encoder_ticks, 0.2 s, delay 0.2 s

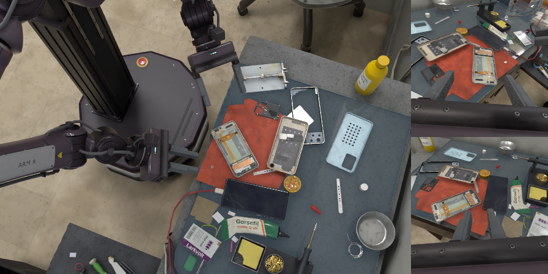R joints 42 85 -117 121 41 -14 -129, 375 -283 112, 79 26 -55, 37 -92 10, 26. L joints -4 26 -55 107 3 -23 -160, 384 -86 91, 58 -65 -49, -71 -70 10, 86. Torso joints 801. Camera 532 -505 1083, -15 28 -95, 93 36 -4
2526,3014,717,3430,2512,1885,585,26,2002,2348,1420,3261,2087,1789,224,86,801

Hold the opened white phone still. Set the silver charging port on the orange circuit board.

2569,2913,752,3335,2313,1842,730,26,2127,2258,1251,3131,2233,1680,219,86,801
